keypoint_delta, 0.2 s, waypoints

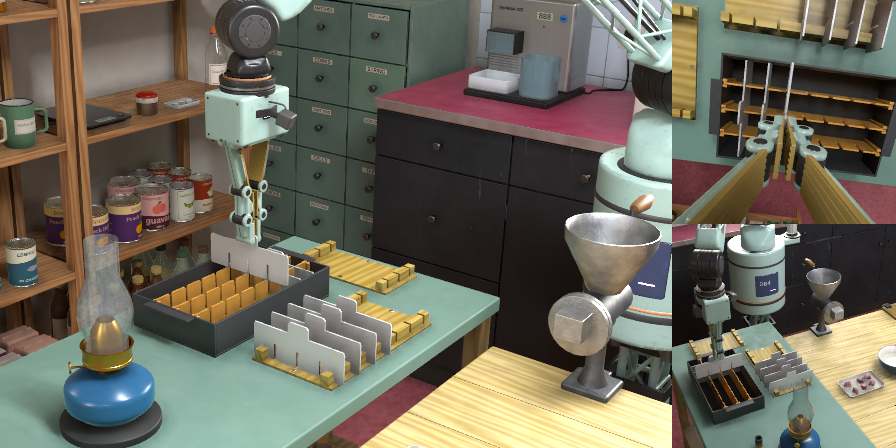R -130 611 1586, 1 100 0, -59 0 -81, 1. Camera 747, 1 35 94, 100 -3 0

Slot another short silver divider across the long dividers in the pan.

R500512500498500496503500503
